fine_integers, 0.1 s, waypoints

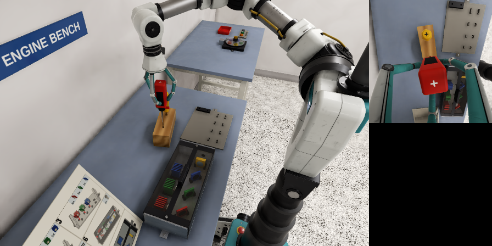R 544 -66 211, -3 -7 -100, -94 33 1, 36, tips 0 -26 197, 30 11 199, -9 12 195. Base. Camera 148 557 741, 32 -68 -66, -90 -43 2
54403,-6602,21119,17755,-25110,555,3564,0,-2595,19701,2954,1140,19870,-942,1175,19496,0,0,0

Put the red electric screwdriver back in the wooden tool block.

54443,-6544,20248,17765,-25210,554,2059,0,1189,18251,-2058,-2097,17270,2258,-1025,17696,32,-53,1
